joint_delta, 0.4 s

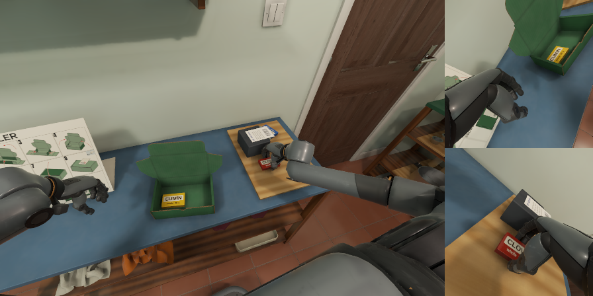R joints -2 71 -33 104 21 -33 58, 524 -412 811, 8 -1 -100, 99 -7 8, 48, tips 17 13 124, 26 78 124, 6 77 124, -13 40 64. L joints 37 82 -56 124 64 -47 21, 509 237 916, -12 9 -99, -81 57 15, 26, tips 17 -25 124, 25 -68 125, 6 -68 125, -15 -69 121. Torso joints 692. Base. Camera 124 -29 1447, 63 -25 -73, -37 -93 0

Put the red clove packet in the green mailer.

R485564520559526487528484t500511499i499493500m500493499r500500496 L498500499500498502500501t500500500i500500500m500500500r500500500 T502 B500500500
